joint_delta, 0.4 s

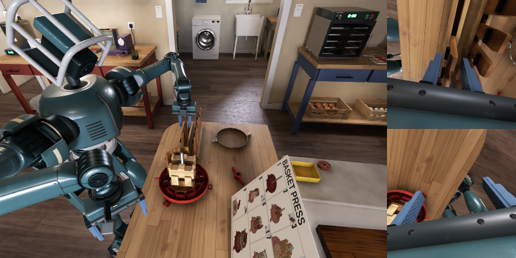R joints 134 61 -124 118 -70 85 85, 385 -272 1003, 1 1 -100, -57 -82 -1, 106. L joints 110 76 -109 135 -86 88 -17, 314 284 923, -1 1 -100, 96 27 0, 34. Torso joints 343. Base. Camera 665 -440 1504, -31 73 -61, 93 38 -2

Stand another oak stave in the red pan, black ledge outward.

L490501495501487491501500 B500500500
